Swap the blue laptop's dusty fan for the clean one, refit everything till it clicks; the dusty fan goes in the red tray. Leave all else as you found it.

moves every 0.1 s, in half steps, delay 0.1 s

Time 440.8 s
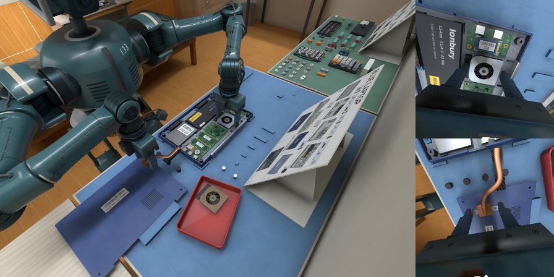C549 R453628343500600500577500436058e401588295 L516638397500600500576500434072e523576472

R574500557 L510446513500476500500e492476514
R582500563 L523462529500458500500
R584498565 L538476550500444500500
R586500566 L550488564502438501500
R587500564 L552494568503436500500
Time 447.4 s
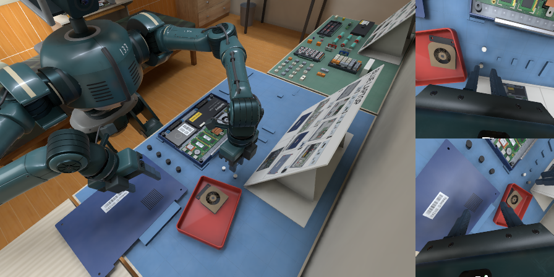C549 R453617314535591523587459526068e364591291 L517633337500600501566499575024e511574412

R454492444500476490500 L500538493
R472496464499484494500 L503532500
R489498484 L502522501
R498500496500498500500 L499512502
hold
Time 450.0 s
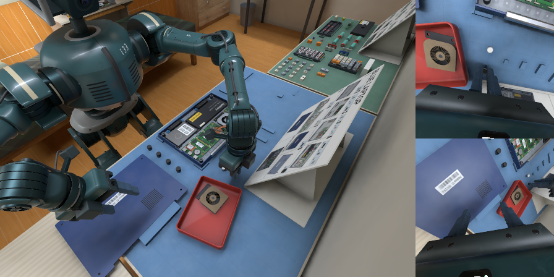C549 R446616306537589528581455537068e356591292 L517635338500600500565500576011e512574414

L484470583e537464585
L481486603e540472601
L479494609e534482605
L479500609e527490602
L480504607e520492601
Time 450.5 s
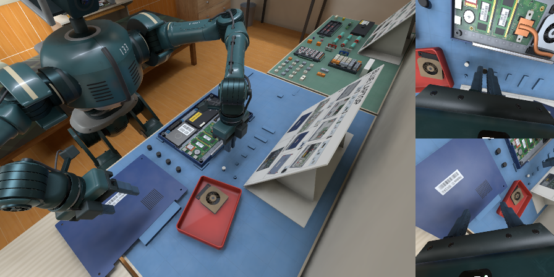C549 R446616306537589528581455537068e356591292 L514629358501600500565500576011e520568433

L483510594e512496588
L488514570e507504565
L494514542502500501500
L497508518
hold
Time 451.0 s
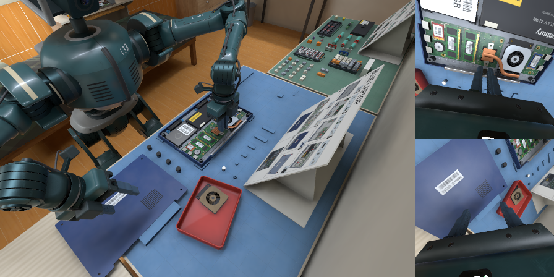C549 R446616306537589528581455537068e356591292 L510632380500600500565500576011e523568453

hold
hold
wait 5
L500518500
L499534502
L499532502
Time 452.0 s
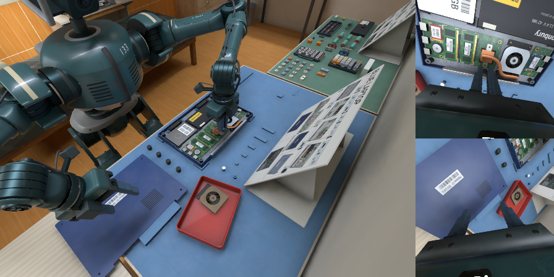C549 R446616306537589528581455537068e356591292 L510635380500600500565500576011e523570453

L500518500
L500514500
L500512500
L500508500
hold
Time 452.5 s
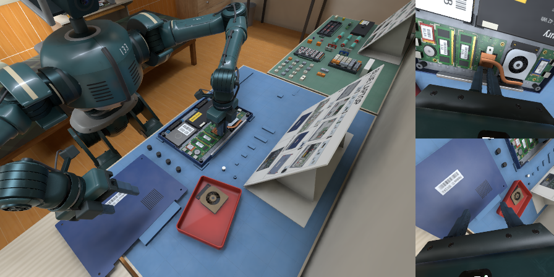C549 R446616306537589528581455537068e356591292 L510639380500600500565500576011e524571453

hold
L500514500
L500520500
L500522500
L500518500
L500510500
R503500500 L500502500
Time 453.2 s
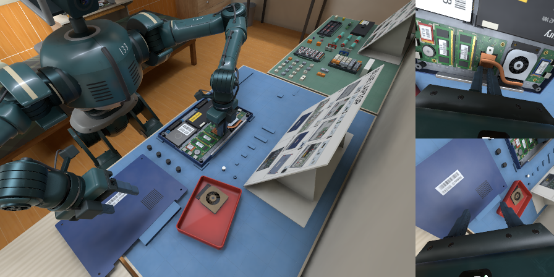C549 R446616306537589528581455537068e356591292 L510639380500600500565500576011e524572453

L500500500
hold
hold
R500500500500486493463 L500500500500500500513
R500500503501472488500 L500498500
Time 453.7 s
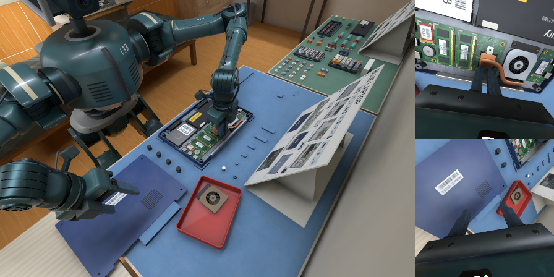C549 R447616306537588530579453540064e356592292 L510639380500600500565500576014e524572453

R499498504501466486500 L500488500
R499498504501466486500 L500476497
R500498503502466484500 L500468483
R500500503502468487500 L500466463e493478465
R500500503502480491500 L499476437
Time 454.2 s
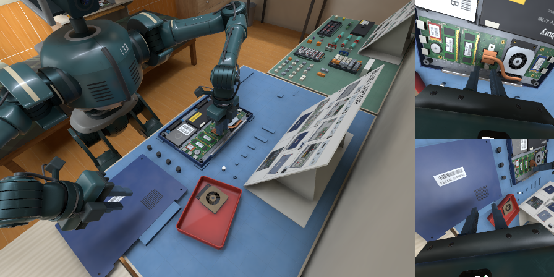C549 R447615307538582542556443560031e356594292 L510633376500600500565500576024e523569450

L499488420
L500498413
R500500500500500500500 L500502413
L498508412
L499514414
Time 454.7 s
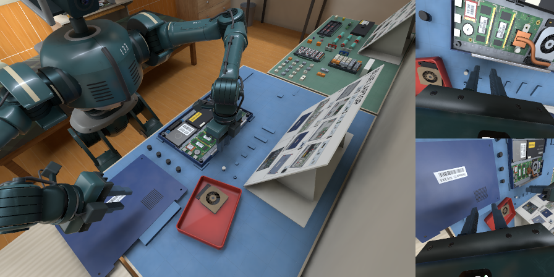C549 R447615307538582544553442562031e356594292 L509632354500600501565500576024e518570428

L499520434
L499524457e483512463
R500500500 L501528481e491508481
L502530494
L500524500
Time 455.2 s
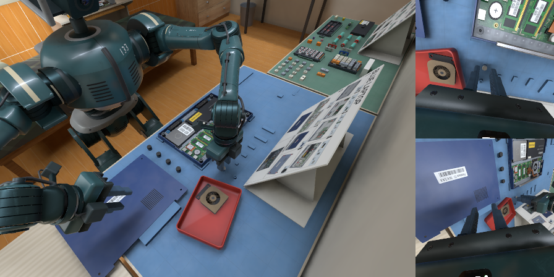C549 R447615307538582544553442562031e356594292 L509638344500600500565500576024e515574418

L499518502
hold
hold
hold
L501500498500500500476
hold
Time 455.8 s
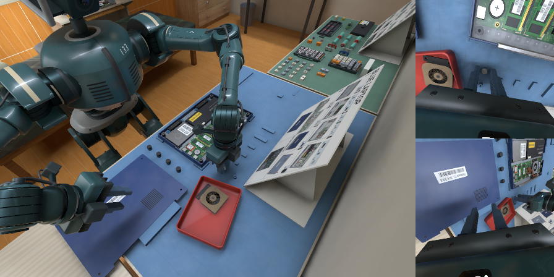C549 R447615307538582544553442562031e356594292 L509641344500600500565500576024e515575418

hold
hold
hold
L500496500
L500492500
L500484500
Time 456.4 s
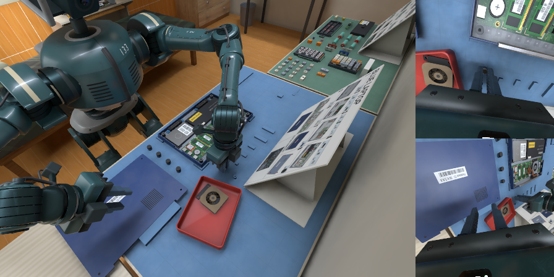C549 R447615307538582544553442562031e356594292 L509640344500600500565500576011e515574418

L499474504
L497460518
L493452537
L487462568
L481480593e527474585
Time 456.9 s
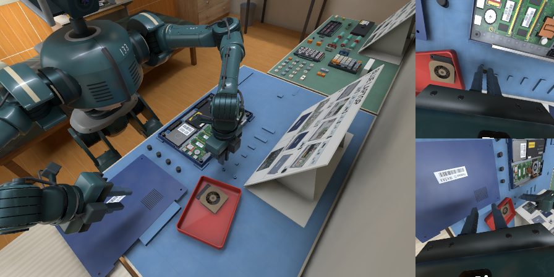C549 R447615307538582544553442562031e356594292 L508631349500600500565500576011e518569426

L479492606e526480596
L478498608e520488597
L479504609e515496598
L480506605
L484510583
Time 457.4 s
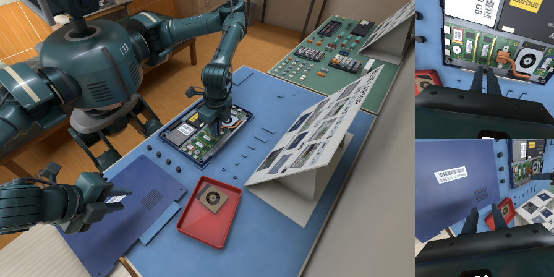C549 R447615307538582544553442562031e356594292 L503630377500600500565500576011e523566452

L488514556
L494512528
hold
hold
hold
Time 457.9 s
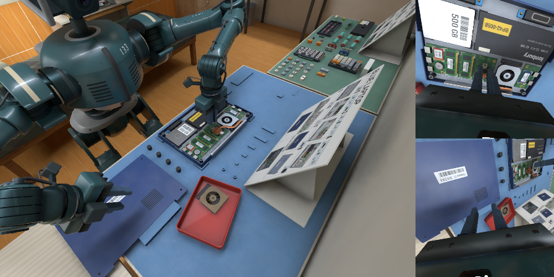C549 R447615307538582544553442562031e356594292 L501632387500600500565500576011e523568459

hold
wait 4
L500518500
L502534501
L502532501
L500520500
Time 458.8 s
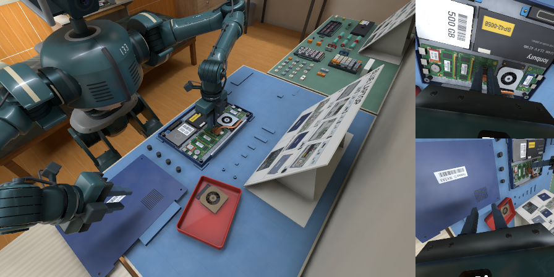C549 R447615307538582544553442562031e356594292 L501637387500600500565500576011e523570458

L499514502
L500512500
hold
hold
hold
L500514500
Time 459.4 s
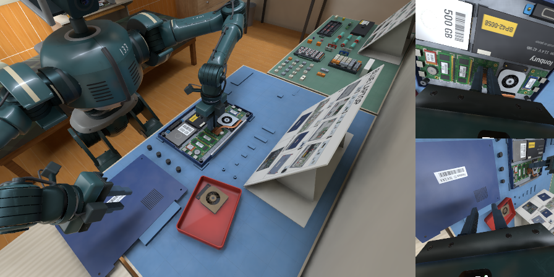C549 R446615307538582544553442562031e356594292 L501639387500600500565500576011e524571458

L500522500
hold
hold
L500508500
L500502500
L500500500
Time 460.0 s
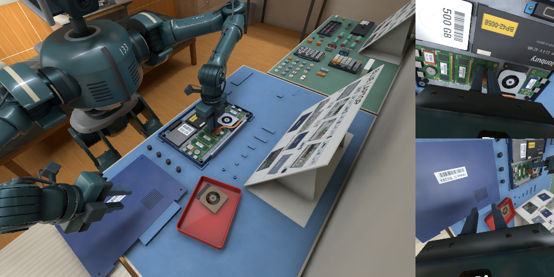C549 R446615307538582544553442562031e356594292 L501639387500600500565500576011e524571458

hold
hold
hold
L500500500500500500519
hold
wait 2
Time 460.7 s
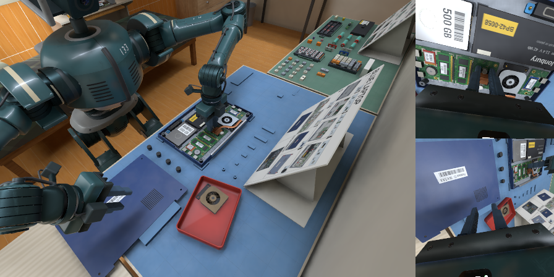C549 R447615307538582544553442562031e356594292 L501639387500600500565500576028e524571458

hold
hold
L500494500
L500482500
L500458500e495476506
L501428498e491464508
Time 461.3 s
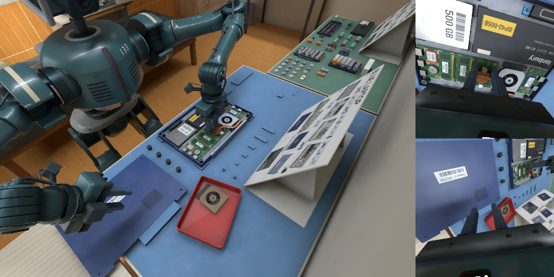C549 R447615307537582544553442562031e356594292 L501635388500600500565500576030e523569458

L501428498e491468508
L500462500
hold
L500500500500500500500
hold
B496498499
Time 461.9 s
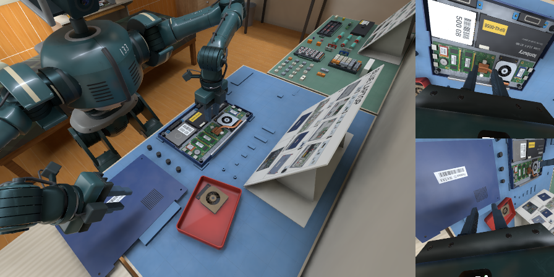C549 R447615307538582544553442562031e356594292 L501626387500600500565500576030e522565459

B485492498
B472485498
B464481497
B466482497
B478489498
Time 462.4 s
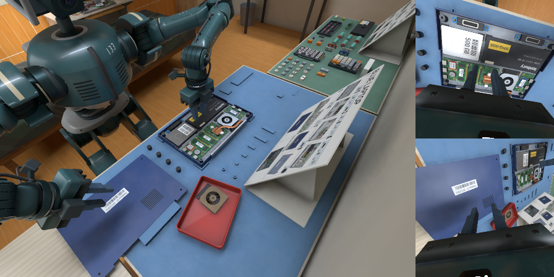C549 R430615310538582543554442562031e340594296 L486626390500600500566500575030e508565462

hold
hold
hold
hold
hold
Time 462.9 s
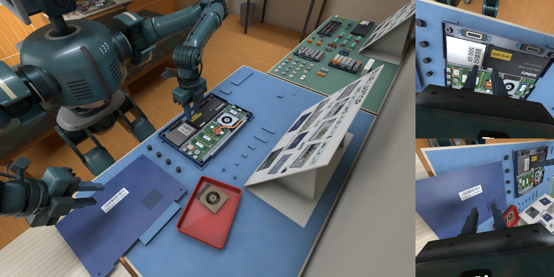C549 R429615310538582543554442562031e338594297 L484626390500600500566500575030e506565462

hold
R487494478 L488490476494500505500
R470488453 L477482451486500512500
R457490431 L466484425480500517500
R453500423 L460492413477498521500
R451518422499498502500 L456496408475498521500e502514454
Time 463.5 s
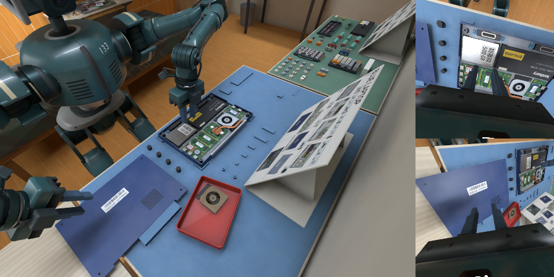C549 R422613300538582543554442561031e333593298 L479623379491599489565514575030e506567455

R455536427 L455498407475500521500e500516453
R463560443 L456500405475500521500e500522453
R474578461 L457506406475498521500e500532453
R485570477 L459518410473498523500e499538454
R491550486 L462532420475498521500
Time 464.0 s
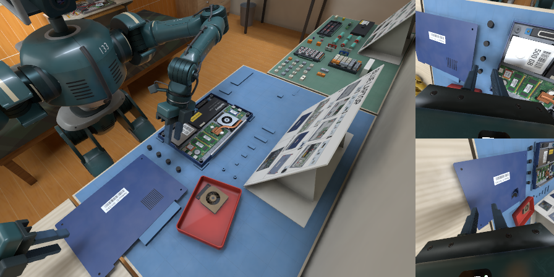C549 R412627285537582544553443562031e329595300 L467623354473591468559542569030e506573442

R495526494 L473538443480500517500
L485534467484500511500
R502500501 L493520485
hold
hold
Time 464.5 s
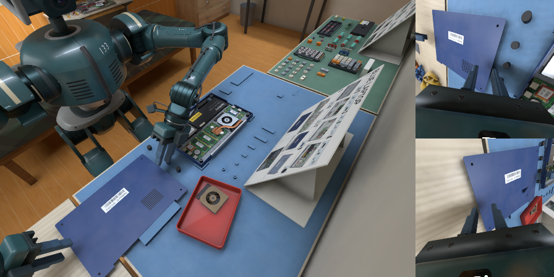C549 R411632284537582543553443562031e328596300 L462631343463582457554557562030e506581438

hold
hold
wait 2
R502518504500498500500 L497524498499498502500
R505536506500496500500 L494544495499496502500
R507538508 L492544494
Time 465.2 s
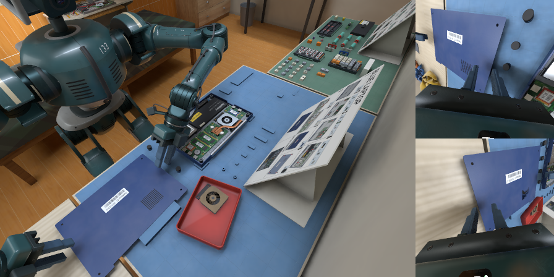C549 R412635284537582544553443563031e329597300 L461635343463582456552558563030e506583438

R505526506 L495528494
R506514509 L494514491
R507504510 L491506488
R508500509 L492500491
R507500508 L495498494
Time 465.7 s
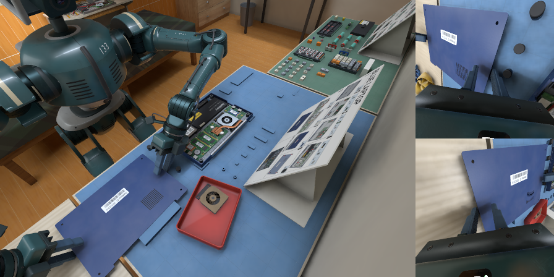C549 R414639286537582544553443563031e329598300 L459639341463582456552558563030e505585435

R504496505 L498496496
R502492504 L498492496
R503486502 L497484498
R504480505 L498478499
R510470513 L505470506e501478508
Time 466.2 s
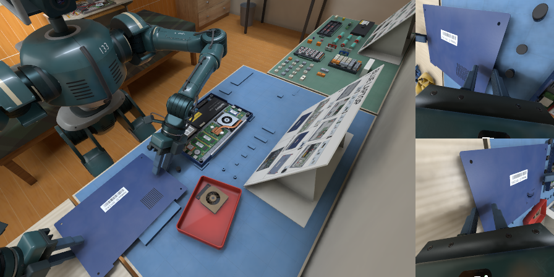C549 R414637287536583543553443563031e329597300 L459637340464582456552557563031e505584435

R519464524 L516466519e507478528
R536468549 L534468542
R552476568 L548474563
R561484580 L555482573
R561488582e534506491 L556490576
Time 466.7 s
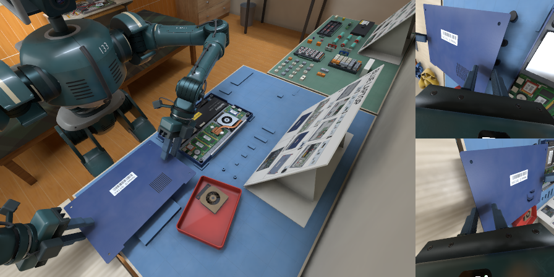C549 R424630299536583543553444563031e334598298 L469630353464582456552557563031e508581450

R561492582502500497500e540502490 L556494576500502500500
R561494582e544508490 L557496577
R561496582 L556496576
R560498584 L556498576
R560498584 L557498577e485504578
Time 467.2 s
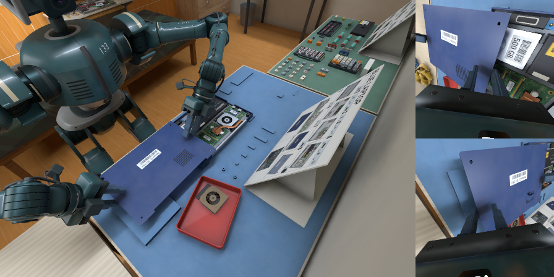C549 R439629319536583543553444563032e346600296 L484629373464582456553557563031e508584473

R561496582 L557500577e481504576
R561498582 L557500577e478502571
R561500582 L556500576
R560500584 L556500576
R561498582502500497500 L557500577
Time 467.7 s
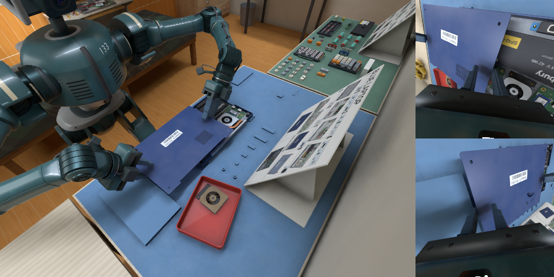C549 R455630340536583543553444563032e366603296 L500629393463582456553557563031e502585491

R561500582 L557502577
R559502581 L556504576502502501500
R559506581e583498526 L556508576
R557512577 L552514571
R543514559 L538516553
